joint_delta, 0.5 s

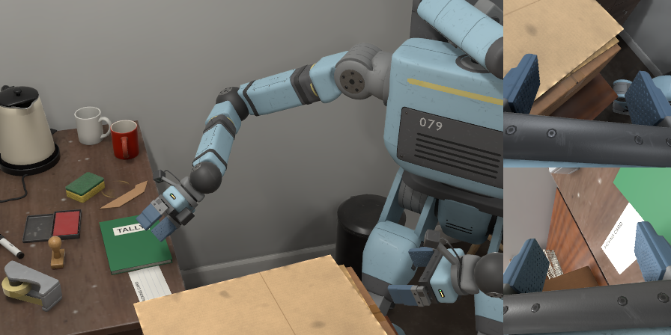R joints -4 63 -4 116 11 -62 -48, 555 -580 122, 75 -41 -52, -61 -11 -79, 94. L joints 54 29 -44 100 -79 67 -33, 592 52 277, -5 -90 -43, -99 0 11, 94. Torso joints 272. Camera 1671 349 1226, -72 -42 -55, -50 86 -1

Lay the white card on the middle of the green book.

R501499500493574446493500 L501500500500500500500500
